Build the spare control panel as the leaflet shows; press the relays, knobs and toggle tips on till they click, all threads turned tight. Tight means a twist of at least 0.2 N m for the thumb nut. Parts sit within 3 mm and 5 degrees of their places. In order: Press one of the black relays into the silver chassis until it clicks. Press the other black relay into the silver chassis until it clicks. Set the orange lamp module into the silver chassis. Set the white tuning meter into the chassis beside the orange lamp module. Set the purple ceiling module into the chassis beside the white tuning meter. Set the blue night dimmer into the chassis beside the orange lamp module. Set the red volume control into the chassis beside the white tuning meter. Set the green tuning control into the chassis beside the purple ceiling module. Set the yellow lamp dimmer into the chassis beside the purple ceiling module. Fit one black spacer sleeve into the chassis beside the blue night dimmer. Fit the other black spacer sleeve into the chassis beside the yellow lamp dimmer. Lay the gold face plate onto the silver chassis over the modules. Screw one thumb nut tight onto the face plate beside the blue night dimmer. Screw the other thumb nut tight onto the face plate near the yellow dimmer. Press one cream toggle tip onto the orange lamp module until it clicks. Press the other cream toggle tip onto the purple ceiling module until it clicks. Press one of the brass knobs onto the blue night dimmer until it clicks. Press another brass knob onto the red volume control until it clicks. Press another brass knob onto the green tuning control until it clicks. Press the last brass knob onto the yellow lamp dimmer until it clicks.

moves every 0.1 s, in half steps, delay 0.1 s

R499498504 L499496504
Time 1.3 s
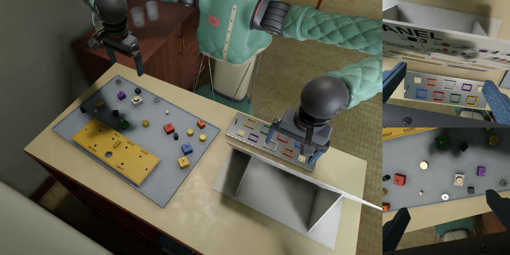C555 R446648412500600500415500553110e385610522 L570650331500600500415500553110e672614404

R499494504 L499494504
R499488504e504498488 L500488502e487490492
R500480502e504488488 L500478502e487480492
R500470502e502478488 L499468504e487472492
R499462504e502472488 L499462504e487466490
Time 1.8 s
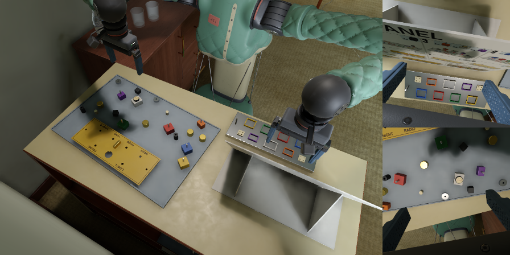C555 R446646412500600500415500553110e385608522 L570648331500600500415500553110e672612404

R499454504e502464488 L499454504e487458492
R499448504e504460488 L499446504e485452492
R499444504e506458487 L499442504e485452492
R499446504e504462486 L499446504e485456492
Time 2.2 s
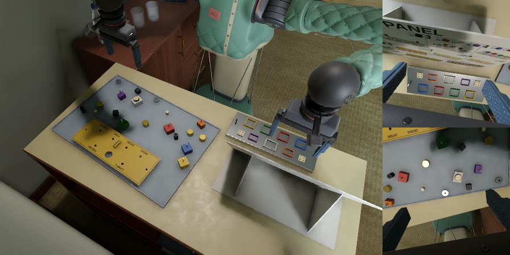C555 R446636412500600500415500553110e385598522 L570638331500600500415500553110e672601404

R500450502e504462486 L500450502e485456492
R500460502e504466486 L500456502e487458492
R500458502e504466486 L499456504e487458492
R499458504e502466488 L499456504e487458492
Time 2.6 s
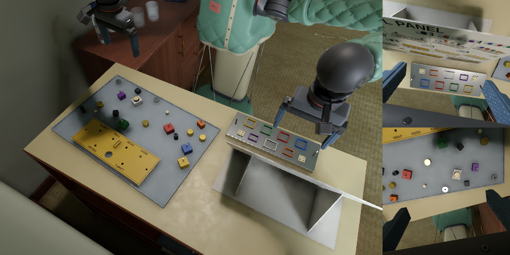C555 R446627412500600500415500553110e385589522 L570629331500600500415500553110e672592404

R499454504e502464488 L499454504e487456492
R499454504e504464486 L499452504e485458490
R499454504e504464486 L499454504e485458492
R499456504e504464486 L499456504e485458492
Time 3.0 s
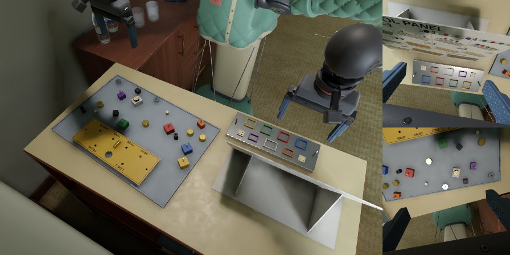C555 R446617412500600500415500553110e385580522 L570619331500600500415500553110e672583404

R499458504e504466486 L499456504e485458492
R500458502e504468486 L499456504e485460490
R500458502e502466486 L499456504e485458490
R499456504e502464486 L499456504e485456490
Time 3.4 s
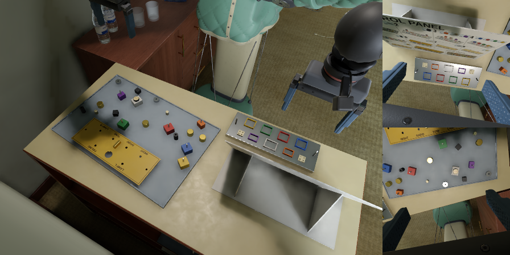C555 R446609412500600500415500553110e385571522 L570611331500600500415500553110e672575404

R499454504e504462488 L499452504e485454492
R499454504e504464486 L499452504e485456492
R499456504e504466486 L499456504e485458490
R499452504e504464486 L500452502e483456489
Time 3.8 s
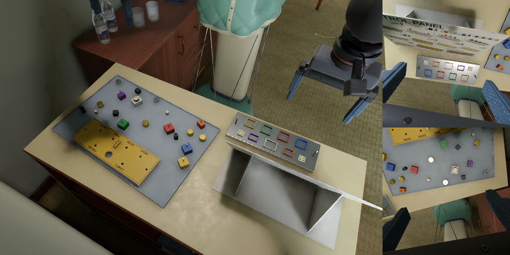C555 R447600412500600500415500553110e385562522 L570602331500600500415500553110e673566404

R499454504e504464486 L499454504e483456489
R499456504e504464486 L499452504e485456490
R499456504e504464486 L499454504e485456490
R499456504e504464486 L499454504e485456490
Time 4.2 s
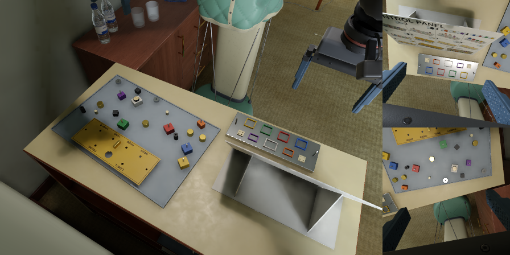C555 R447592412500600500415500553110e385555522 L570594331500600500415500553110e673559404

R497454504e504464486 L499454504e483456489
R497454504e504462486 L499452504e483454489
R499462504e502466486 L499460504e485458490
R499468504e502470484 L499468504e485460490
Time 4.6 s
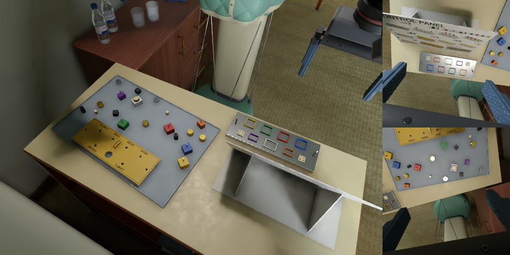C555 R446582412500600500415500553110e385544522 L570584331500600500415500553110e673547404

R499480504e502484484 L499480504e485474492
R499488504e504496486 L499486504
hold
hold
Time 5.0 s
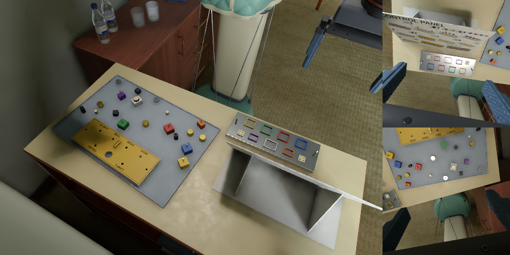C555 R446579412500600500415500553110e385541522 L570581331500600500415500553110e673544404

hold
hold
L493500509
L482508513500500500460
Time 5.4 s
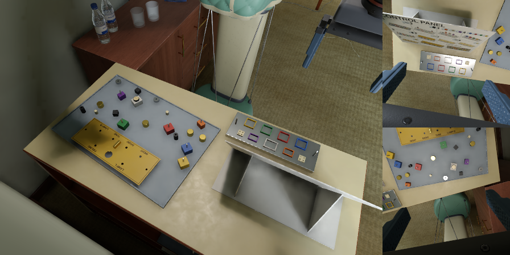C555 R446579412500600500415500553110e385541522 L570581331500600500415500553110e673544404

L462522523500500500460
L447534530500498500460
L432544538500498500460e455494475
L420550545500496500462e448492472
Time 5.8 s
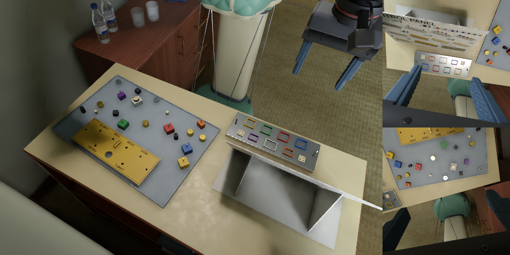C555 R446579412500600500415500553110e385541522 L562587335500600500415500552060e670545402

R499496504 L414558548500494500500e440492469
L414560550500492500500e436496468
L416558550500490500500e432496467
L416556548500490502500e430498467
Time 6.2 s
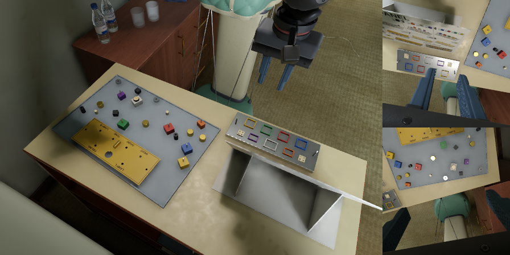C555 R446579412500600500415500553110e385541522 L544600344501600500412500548032e661543398

L412558549500490502500e422498466
L416556548500488502500e420500468
L414558548500488500500e414502467
L412558547500488500500e410504468
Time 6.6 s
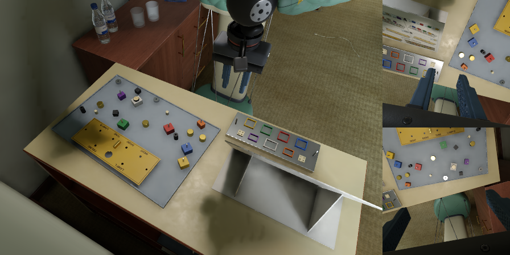C555 R446579412500600500415500553110e385541522 L526613354500600500409500540032e648541393

L412560549500488502500e405506470
L416556548498488502500e407510472
L418556546498488500500e403512473
L414558550500488500500e395516474
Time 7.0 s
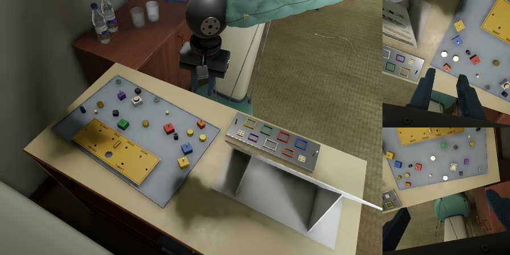C555 R446579412500600500415500553110e385540522 L506628365501600500405501531032e627541386

L414558548500488502500e394518478
L414558548500488502500e394520482
L414558548500488502500e391526484
L416558546500488500500e391528487
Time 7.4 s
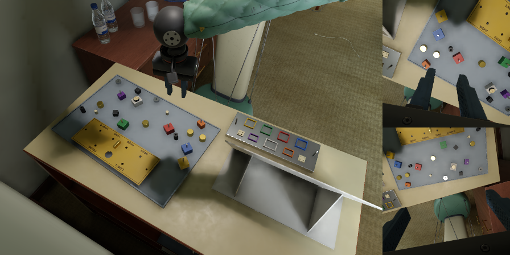C555 R446579412500600500415500553110e385541522 L487641374500600500403500522032e607544383

L416556546500488502500e392534490
L416560550500488502500e388538493
L416558546500488502500e389540497
L416558546500488500500e391542502
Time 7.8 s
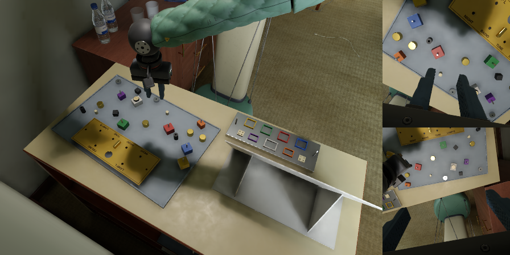C555 R446579412500600500415500553110e385540522 L471652383500600500401500515032e592547383

L418558546500488500500e390548506
L416558546498488502500e391550510
L418558546498488502500e393552514
L418556544500490502500e396558517
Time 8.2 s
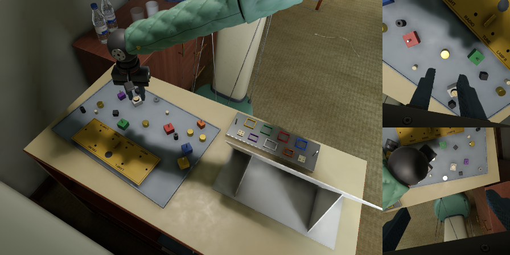C555 R446579412500600500415500553110e385540522 L451667393501600500400501505032e565555385

L418558546500490502500e398562521
L420558545500492502500e399564525
L420560545500494502500e400566529
L425560539500496502500e408570531
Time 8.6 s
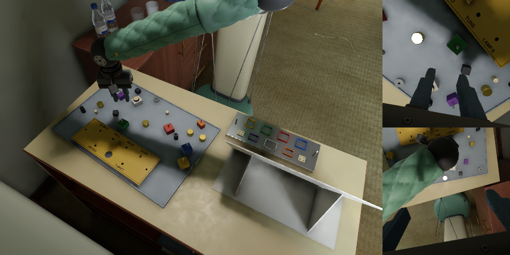C555 R446579412500600500415500553110e385540522 L433680403500600500400500499032e545565391

L440558533e421570528
L458552526500498500500
L478538513
L493526507
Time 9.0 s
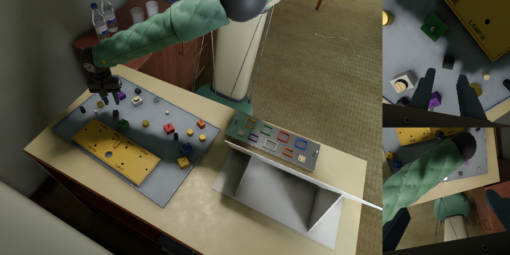C555 R446579412500600500415500553110e385540522 L423692408501600500400501497032e534574395

L500510502
hold
hold
hold
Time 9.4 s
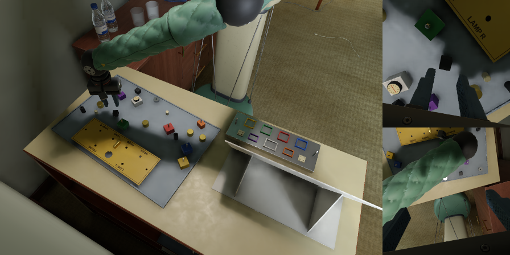C555 R446579412500600500415500553110e385540522 L423693408500600500400500497032e533576395

L502498500
L504498501
L506496501
L506494501
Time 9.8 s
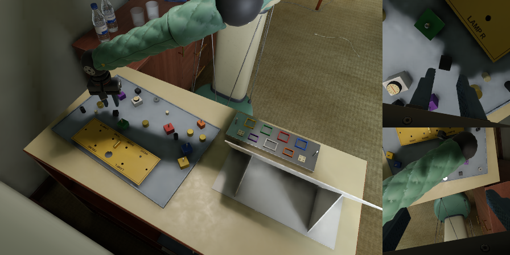C555 R446579412500600500415500553110e385540522 L423694408500600500400500497032e533576395

hold
hold
hold
L502506500
L504516499
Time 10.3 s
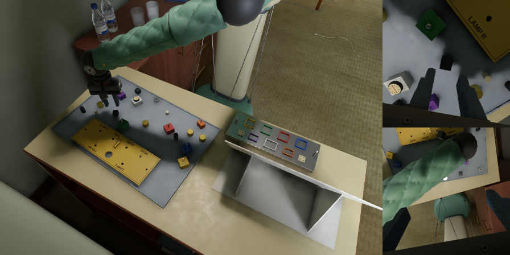C555 R446579412500600500415500553110e385540522 L423693408500600500400500497032e533576395

L504534499498498502500e481538507
L502548498e478546509
L502550500e478552509
L504540499e483546507
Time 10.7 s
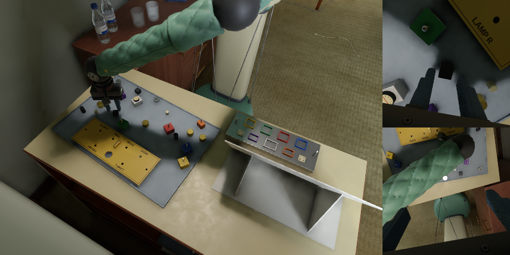C555 R446579412500600500415500553110e385540522 L423703408500600499400500496032e531581396

L504526501e485544506
L502512500e491532505
hold
L504498501
